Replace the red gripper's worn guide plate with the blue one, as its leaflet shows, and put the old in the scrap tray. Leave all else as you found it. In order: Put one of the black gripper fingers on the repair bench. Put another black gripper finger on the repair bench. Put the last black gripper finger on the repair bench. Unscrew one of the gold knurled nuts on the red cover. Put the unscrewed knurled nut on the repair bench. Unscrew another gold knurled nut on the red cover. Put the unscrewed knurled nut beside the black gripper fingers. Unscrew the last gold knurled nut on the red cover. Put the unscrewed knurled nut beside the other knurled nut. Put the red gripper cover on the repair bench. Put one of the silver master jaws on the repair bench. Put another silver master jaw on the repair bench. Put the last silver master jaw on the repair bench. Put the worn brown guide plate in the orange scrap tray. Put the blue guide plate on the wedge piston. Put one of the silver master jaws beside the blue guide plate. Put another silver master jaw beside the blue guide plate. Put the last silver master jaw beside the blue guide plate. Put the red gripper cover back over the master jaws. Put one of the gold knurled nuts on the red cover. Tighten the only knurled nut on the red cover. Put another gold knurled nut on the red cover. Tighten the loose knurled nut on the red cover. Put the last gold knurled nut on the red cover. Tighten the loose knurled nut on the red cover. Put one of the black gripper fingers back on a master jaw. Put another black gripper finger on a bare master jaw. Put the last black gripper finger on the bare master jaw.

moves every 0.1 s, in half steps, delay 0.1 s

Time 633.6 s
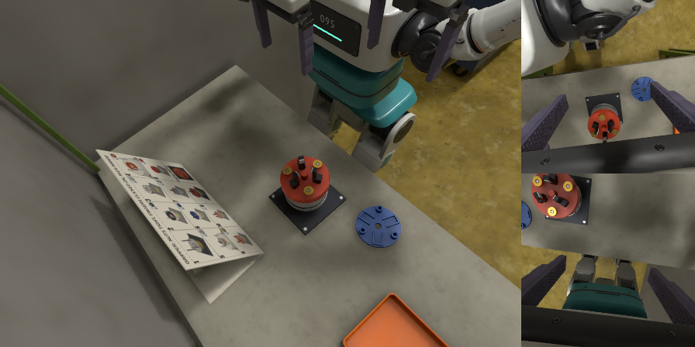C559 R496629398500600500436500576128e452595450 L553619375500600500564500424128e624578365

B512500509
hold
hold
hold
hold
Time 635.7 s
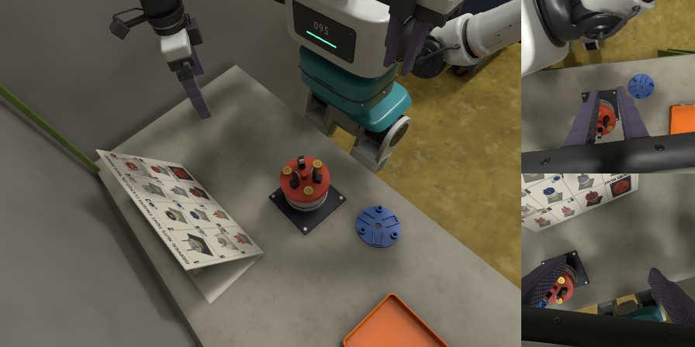C559 R449628380500600500479500598128e446587451 L551619373500600500566500425027e621578363

R409502539500530500500e478508527
R413500546501528502500
R418498551501526502500
R423500554501524502500
R430500554501522502500
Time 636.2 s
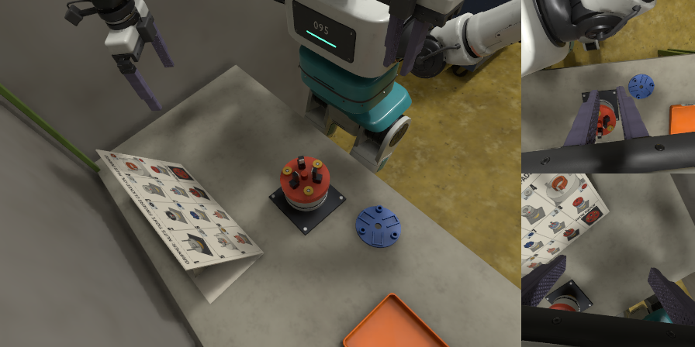C559 R424629390500600500507500600128e440589458 L551619373500600500566500425027e621578363

R448500545500518500500
R465500532500512500500
R483500515
R497500503
hold
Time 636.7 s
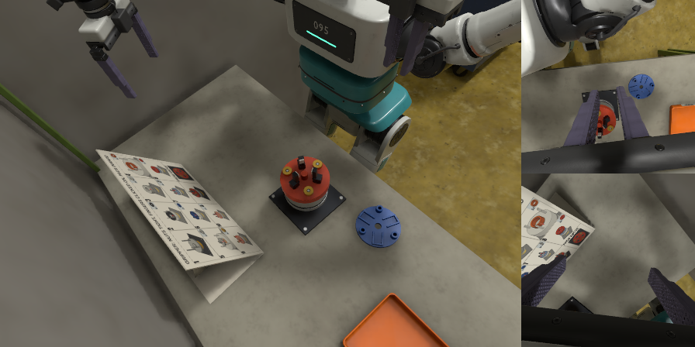C559 R408629401500600500523500597128e437591465 L551619373500600500566500425027e621578363

hold
hold
L499500498500498500500
L501500496501496502500
L502498491502492506500
L505498486504486507500
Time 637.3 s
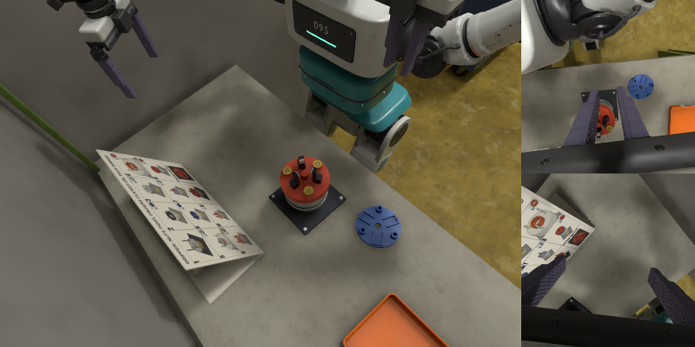C559 R409629401500600500523500597128e437591465 L551619372500600500567500426027e622578363

L506498484506480509500e520518499
L507500479507476511500e525522501
L508500477508472512500e528530497
L509502473510470514500e529536492
L508502469512466513500e530542490
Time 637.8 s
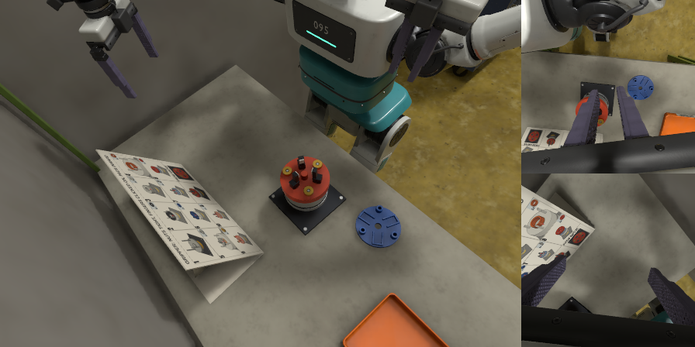C559 R409629401500600500523500597128e437590465 L553619368491599504579510439027e628585362

L508506469514464515500e530546488
L508508467518462514500e529552484
L505512465521462515500e524556481
L501516465523462515500e521562478
L497520468526464512500
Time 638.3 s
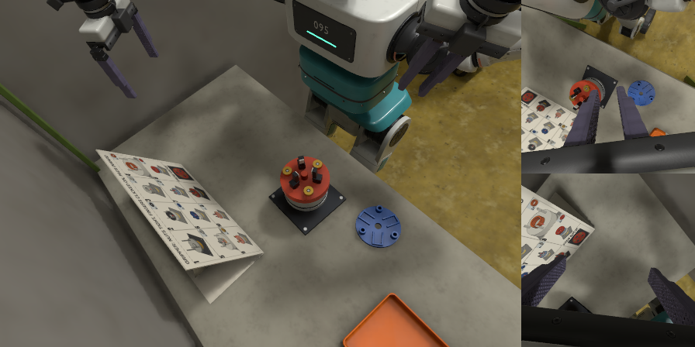C559 R409629401500600500523500597128e437590465 L555621358471595514592531476027e636599358

L494524469529464509500
L486526473531466506500e499562467
L479528477530470504500e490562461
L471530479531472500500e482562457
L463532485532474496500e471552454
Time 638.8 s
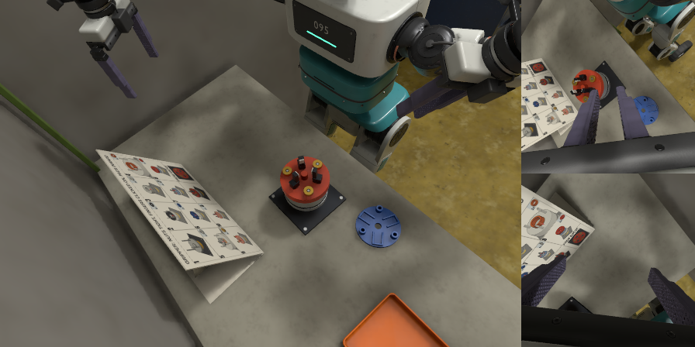C559 R409629401500600500523500597128e437591465 L552627350456585528590541517027e638617349

L456532491531476492500e467548453
L451530497528480490500e458540451
L447530504525482487500e448532452
Re499500498 L442530509520484482500e441522452
L442528514517484477500e434512456
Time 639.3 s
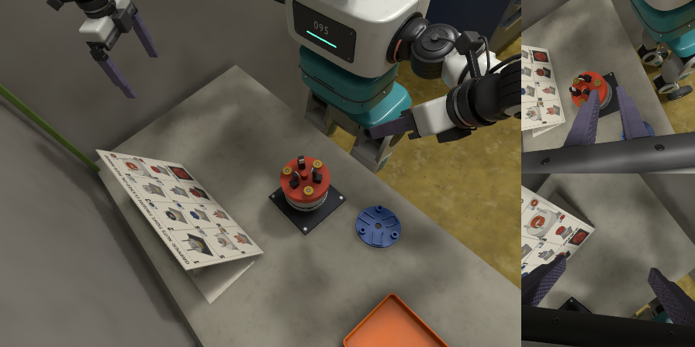C559 R409629401500600500523500597128e437591465 L540636348455579542585524546027e627630335

Re500498500 L441524518512484474500e433496458
L446526521507484473500e437488467
L449524520503484474500e439480473
L453526519499484473500e438470477
L459524515493482473500e440460483
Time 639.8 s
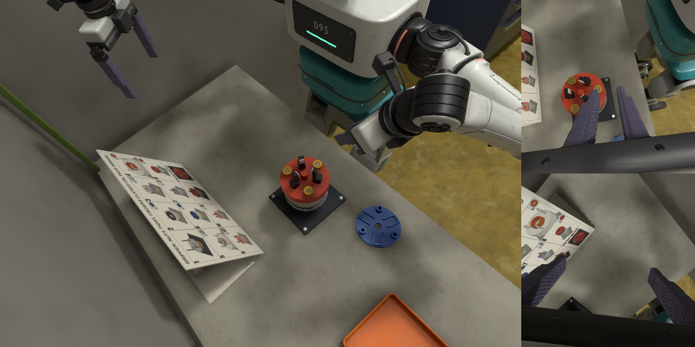C559 R409629401500600500523500597128e437590465 L524643353468584545580498560027e608629324

L464522514489480474500e445454490
L472522510487480475500e451454495
L476522502484478477500e454452500
L479518497482478480500e462450504
L484516494481478482500e465448509
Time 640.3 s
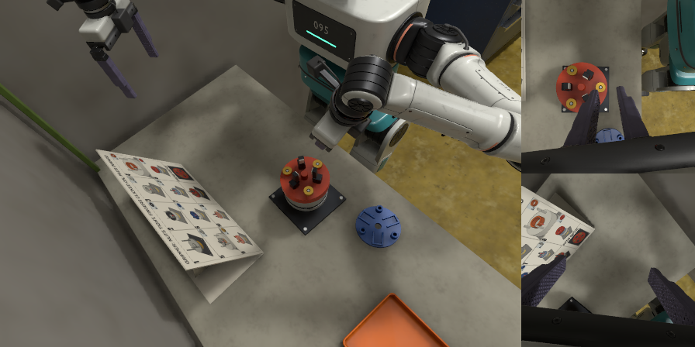C559 R409629401500600500523500597128e437590465 L515650355484594531565486575027e593616321

L489514489481478484500e470454510
L492512488482480486500e474460511
R500500500 L494510485482482488500e479460514
L496506485483482490500e483462515
L496502486484484494500e487470512
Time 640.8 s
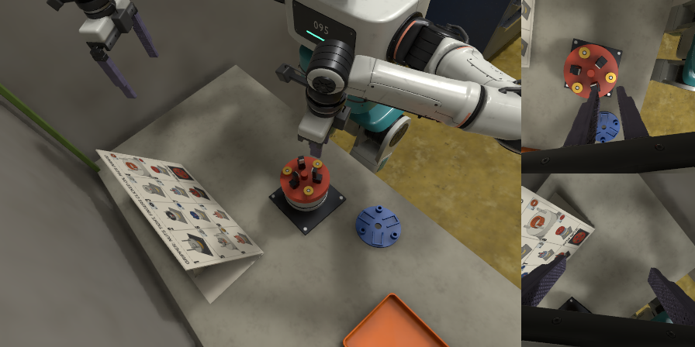C559 R409629401500600500523500597128e437590465 L512654352495599512546492588027e585604324

L499502488488488495500e490476511
L499502490491492496500e494480510
L500502492493494498500
L501502496496496499500
hold
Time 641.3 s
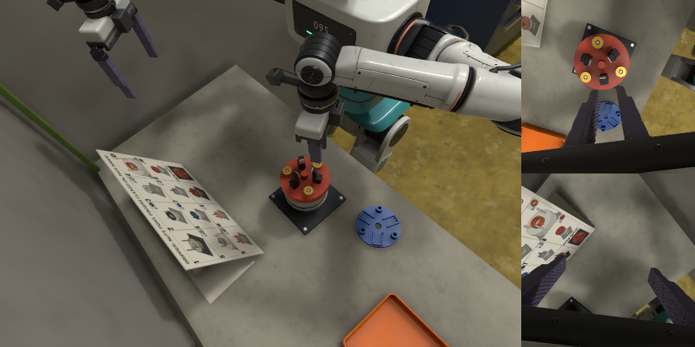C559 R409629401500600500523500597128e437590465 L511654349499600501536500593027e583597327

hold
L500502500
L498514499
L497532495
L496548493501500498500
